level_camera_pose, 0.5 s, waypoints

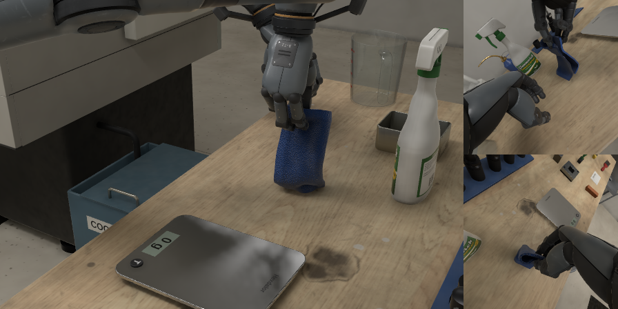R 108 398 912, 22 90 38, -43 44 -79, 2, tips 17 39 122, 24 58 124, 6 57 123, -14 43 57. L 96 430 1076, -3 100 1, -75 -3 66, 30, tips 17 -23 124, 26 -70 125, 6 -70 125, -15 -70 121. Camera 536, 0 45 89, 100 1 0
R527600478522590538457544421002t500500500i500500500m500500500r500500500 L524608519497600501425497566030t500500500i500500500m500500500r500500500

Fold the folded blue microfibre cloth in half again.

R519610463514596523454527415000t501511496i499494498m500496498
